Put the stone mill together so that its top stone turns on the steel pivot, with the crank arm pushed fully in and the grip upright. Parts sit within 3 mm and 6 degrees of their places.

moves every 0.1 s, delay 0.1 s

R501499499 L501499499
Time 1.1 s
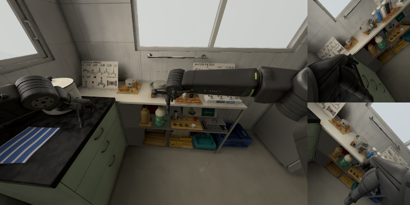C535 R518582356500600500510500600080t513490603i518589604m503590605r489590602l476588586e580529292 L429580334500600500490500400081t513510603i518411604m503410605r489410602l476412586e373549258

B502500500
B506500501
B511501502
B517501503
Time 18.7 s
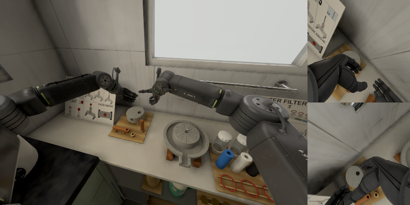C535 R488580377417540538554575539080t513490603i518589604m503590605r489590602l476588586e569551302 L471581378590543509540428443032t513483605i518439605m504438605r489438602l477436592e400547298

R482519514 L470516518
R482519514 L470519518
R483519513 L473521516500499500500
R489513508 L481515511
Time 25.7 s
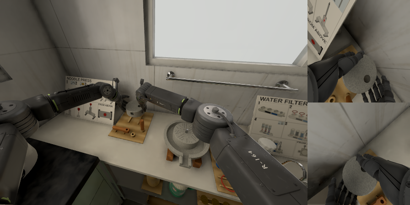C536 R470595385421545541559572536034t550578570i528620582m504631583r480624578l460598576e543559303 L467596385588545515546427449036t558426572i528384585m504373588r479381584l460400574e402552299

R513450476 L543449475m500526518
R519459472501498507500 L549458471500506494500i499512510r508525517
R525470468501498507500 L554469467499506494500r508526517
R529482466501499507500e550493492 L558481464499507494500e512490506
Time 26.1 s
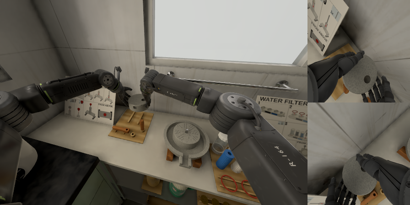C536 R479580378421545542560573534035t550578570i528620581m504632582r480624578l460598576e556550303 L475580378588545514545427448035t558426572i528385586m505374589r479381585l460400574e402544298

R531491464 L561490461499507494500i498511508m500526517r509526517e514491507
R532496464501498506500 L561495460i498510508r509526517e515493508
R532498463501498506500 L561497459499506493500i498509507e518495510
R532498464501498507500 L561497460499507493500e520495511
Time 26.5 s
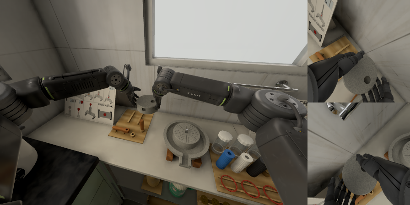C536 R493576367423545544561573532035t550578570i528621581m504632582r480624578l460598576e575546299 L489576367588546511544427448033t558426572i529386587m506375590r480382585l460400574e405539299

R532498464501498507500 L561498460i497508507
R532498465501498507500 L561498460499507494500m499526517
R532499465501499506500 L561498459i497507506r509526517
R532499465501499506500 L560498459499506493500m498526517
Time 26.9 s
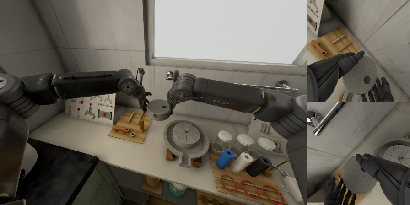C535 R509577355424545546561573530035t550578570i528621580m504632582r480625578l460598576e592546291 L505577356588546507543427447034t558426572i528385587m506375590r480382585l460400574e411535301

R532499465 L559498459499506493500i497506506e533494512
R532499466501498507500 L559498459499506493500i497506505e536494512
R532499467501498507500 L558498460499506493500r510526517e538494511
R526499471 L553498464i498505504
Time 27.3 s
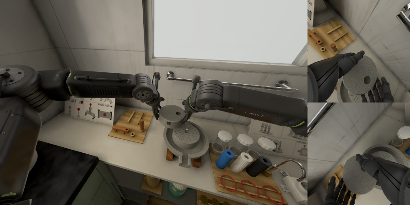C535 R524577343425546548562574527035t550578570i528621580m504632581r480625578l460598576e607548279 L521578344588547505542427446034t558426572i528385587m505375590r480382585l460400574e421531304

R519499476502498506500 L546497469i498505504
R512499480 L539497473499504493500
R509499483 L535497475i498505504
R503498488 L529496480i498504504r509526518
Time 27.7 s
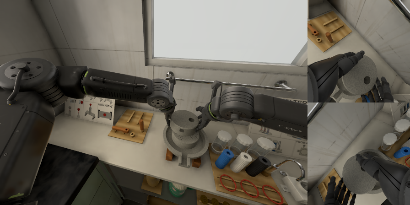C535 R536578333426546549562574525036t550578570i528621580m504632581r480625578l460598576e616550267 L533579335588547503541427446034t558426572i528385587m505375590r481381585l460400574e431529307

hold
Li498504504
hold
L511496494m499527519
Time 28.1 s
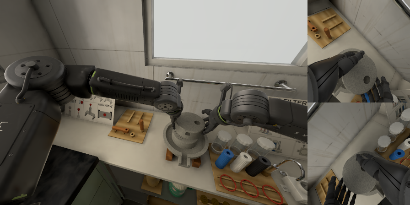C535 R540578330426546549562574525036t550578570i528621580m504632581r480625578l460598576e619551262 L537579331588547503541427446035t558426572i528384586m505374589r481380584l460400574e435528307

Lm499528519
Li498505504r510528519
Li498505504
Lm498529519
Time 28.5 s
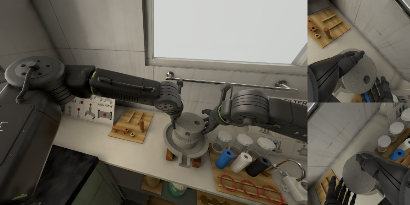C535 R541578330425546548562574525036t550578570i528621580m504632581r480625578l460598576e619551261 L538579331588547503541427446035t558426572i528384585m505373588r481380584l460400574e436528307

Lm498530519r509529519
hold
Li498505505m498530519
Lr509529519
hold
Li498504504
hold
hold
Li499504504
hold
Lm498530519
hold
hold
hold
Li499503503
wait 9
Li499503503
hold
Li499503502
hold
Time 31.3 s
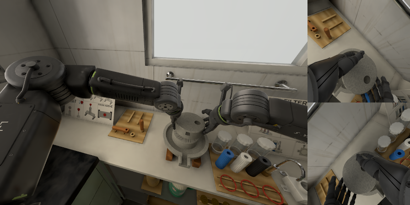C535 R541578330426546548562574525036t550578570i528621580m504632581r480625578l460598576e619551261 L538579331588547503541427446035t558426572i528384586m505374589r481381584l460400574e436528307

hold
hold
Li498504503
Li499503503
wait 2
R484500501 L510498495
R483503502504497506500 L508501495500503492500i499504504
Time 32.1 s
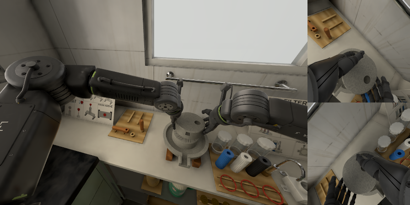C535 R541578330426546548562574525036t550578570i528621580m504632581r480625578l460598576e619551261 L538579331588547502541427446035t558426572i528384585m505374589r481381584l460400574e436528307

R482505502 L508503495501503492500e497521508
R483505502504497506500 L508503495i499503503e496528510
R484505502 L510503495e498528510
R486506501 L511504495e500527509
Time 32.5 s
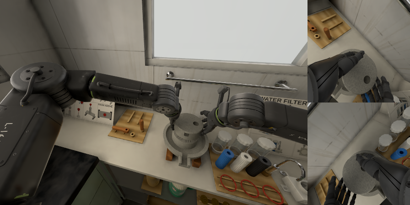C535 R539581330426546549562574526036t550578570i528621580m504632581r480625578l460598576e619552262 L536581331588547503540427445035t558426572i528384586m505374589r481381584l460400574e434531308

R486507501 L512505494e501527509
R486508500 L512507494e501530509
R486508501 L511506494e501526507
R486507501e499505502 L511506494i499502503e502523506
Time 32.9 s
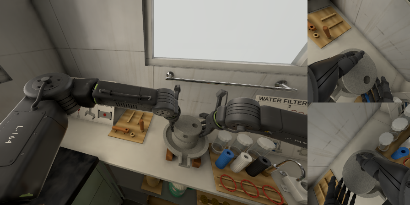C535 R539584331426545549562573526036t550578570i528621580m504632581r480625578l460598576e619553262 L536585332588547503540427445035t558426572i528384586m505374589r481381584l460400574e433538310

R486506501 L512504493e502520505
R486504500 L512503493e503520505
R486502500 Li499502502e503516504
L512500494
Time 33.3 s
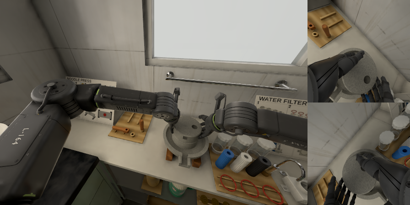C535 R539587331426545549563573527036t550578570i529621580m505632581r481625578l460598576e619554262 L536587332588547503540427444035t558426572i528383586m506374589r482381584l460400574e433543312

hold
Lr508529518
hold
Li498501501m496530518
hold
Li497501500m496529518r507528517
Li497500499
Li497500499
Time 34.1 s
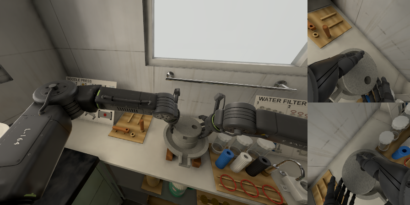C535 R539587331426546549563573527035t550578570i530621580m505632582r481625578l461598577e619554263 L536588332588547504541428444034t558426572i528384587m506375590r482382586l460400574e434544312

Li498499498m495528517
Li498498496m495523516r507523516l500499499
R493499500t501500500i498494507m499485515r501489512l499500500 L507498495i498493490m495516513r506517513l499496495
R501499498t504498501i499498503m499492509r500493508l499503496 L498497498i499491487m495515512r506515512
R509498495t507496502i499501499m499499502r500499502l499504495 L489497501i499492488m495514512r506515512
R516497493502497506500i500502497m500501499r500501499l499505493 L482496503i502497495m494512510r505513511
R524493488t504497501 L479493503500505498500i502500499m495507505r503507506
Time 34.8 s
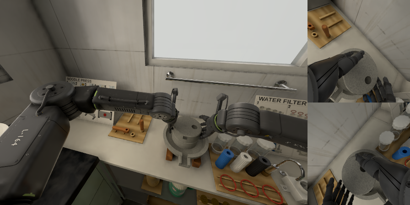C535 R541587330424544549561574528036t554576571i529621581m505631583r481623580l460599575e620555260 L535587332589545502538427444037t558426572i527377578m505378593r484385589l459396569e431545312

R532487482501497503500l499504494 L478491504502508504500i502501500m498501500r502501501e481494493
R537480476501497501500i500502497 L478488506505511510500m502490491r497489491e487487493
R539476472501496500500 L478486507506513513500m504485486r494486486e490483493
R540474470501496500500 L478485506507514515500m504488487r494488487
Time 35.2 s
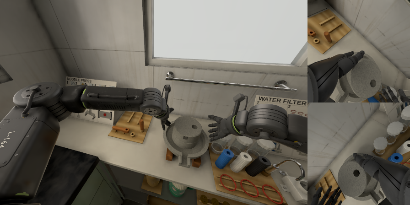C535 R551583325421540547557576531040t558574572i529620581m505632582r481624578l459602572e625556246 L527584334588547496536429439034t558426572i529379581m501381595r487388592l459396569e423544310

R541473469501495500500 L479485506508515515500m503493492
R541472469501495500500 L479485506508515516500
R541472469500495500500 L480485506508515516500
R541472469500496500500 L479485506508514516500
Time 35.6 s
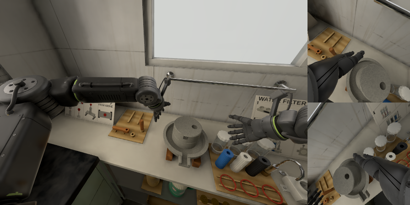C535 R565574315419540544556575535040t558573572i529620581m505632582r481624578l459602571e628557226 L520580336576563487536442427040t558426572i529379581m505368582r481376579l459396569e421538308

R541473469500496500500e494511463 L479485505508514516500
R541473468500495500500 L479486505507514516500e499483493
R540473469500495499500e494506471 L480486505507515515500e501478491
R530479476501496499500e495500479 L485489503505511512500e501480492
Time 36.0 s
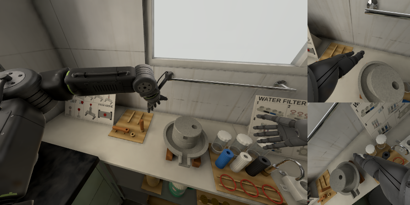C535 R580565304417539540554575537040t558573572i529620581m505632582r481624578l459602571e626561212 L512575339560578482532456416040t558426572i529379581m505368582r481376579l459396569e420533306

R516488486 L491493501503506507500e501488495
R505495494500499500500
L498500500
L499500500
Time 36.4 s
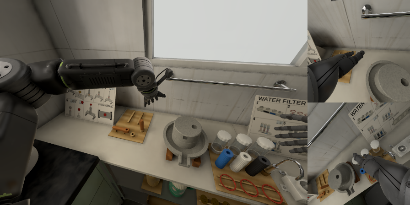C535 R588559298416539538553575540040t558573572i529620581m505632582r481624578l459602571e624561206 L508573340549585480527463411040t558426572i529379581m505368582r481376579l459396569e420528304

hold
hold
R498499499
R497499499 L498500499
hold
